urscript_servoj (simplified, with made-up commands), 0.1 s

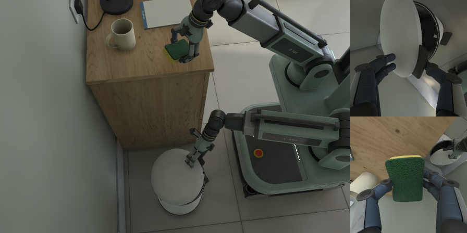R joints -1 129 148 0 -107 -119, 585 -158 889, 37 1 -93, -47 86 -18, 49, tips 0 -35 146, 12 31 147, -12 31 147. L joints -19 80 22 -29 -69 63, 548 113 476, 36 35 -87, -71 -50 -50, 54, tips 0 36 145, 12 -35 146, -12 -35 146. Torso joints 252. Camera 656 497 1735, -3 -43 -90, -99 11 -2
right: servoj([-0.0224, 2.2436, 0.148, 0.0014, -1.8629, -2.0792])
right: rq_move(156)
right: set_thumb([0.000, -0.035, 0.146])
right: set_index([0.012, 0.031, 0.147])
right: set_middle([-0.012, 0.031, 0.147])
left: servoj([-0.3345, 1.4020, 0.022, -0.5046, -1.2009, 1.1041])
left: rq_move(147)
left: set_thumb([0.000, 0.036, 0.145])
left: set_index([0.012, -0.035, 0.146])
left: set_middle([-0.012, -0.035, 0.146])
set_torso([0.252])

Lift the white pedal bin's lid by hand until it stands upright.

right: servoj([-0.0279, 2.2431, 0.147, 0.0022, -1.8594, -2.0726])
right: rq_move(186)
right: set_thumb([0.000, -0.031, 0.146])
right: set_index([0.012, 0.027, 0.146])
right: set_middle([-0.012, 0.028, 0.146])
left: servoj([-0.2304, 1.5503, 0.040, -0.3467, -1.2795, 0.8194])
left: rq_move(151)
left: set_thumb([0.000, 0.034, 0.145])
